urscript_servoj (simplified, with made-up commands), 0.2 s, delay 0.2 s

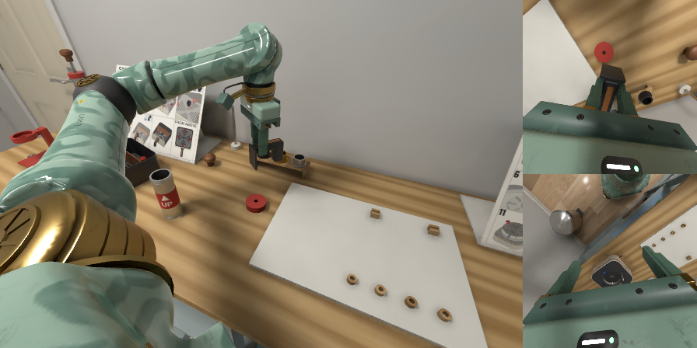R joints 143 50 -87 112 -106 145 -167, 347 -222 349, 0 0 -100, 0 100 0, 110. L joints 121 78 -97 103 144 -128 59, 436 443 172, 1 0 -100, 22 98 0, 25. Torso joints 281. Base. Head 52 37. Camera 143 68 450, 49 62 -61, 78 -62 0
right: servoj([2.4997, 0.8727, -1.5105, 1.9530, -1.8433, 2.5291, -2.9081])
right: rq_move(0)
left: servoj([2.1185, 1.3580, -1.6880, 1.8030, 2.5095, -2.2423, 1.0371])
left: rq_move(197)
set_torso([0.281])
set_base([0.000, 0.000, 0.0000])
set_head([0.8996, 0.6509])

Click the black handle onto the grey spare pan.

left: servoj([2.2563, 1.5907, -1.6862, 1.8759, 2.7148, -2.5458, 1.7347])
left: rq_move(254)
set_base([0.000, 0.000, 0.0002])
